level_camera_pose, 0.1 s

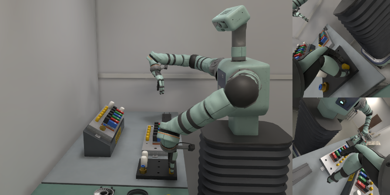R 78 331 1618, 0 100 0, 22 0 -98, 80, tips 13 -7 104, 18 86 105, 4 86 105. L 97 508 1009, 0 100 0, -7 0 -100, 28, tips 13 -19 105, 18 -60 105, 4 -60 106. Base. Camera 549, 0 22 97, 100 0 0
R520583654500600500522500402080t500500500i500500500m500500500 L524627502500600500493500400028t500500500i500500500m500500500 B500500500

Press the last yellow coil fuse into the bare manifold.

Rt500499500 L524629502501600500492500400018t500494500i500504500m500506500
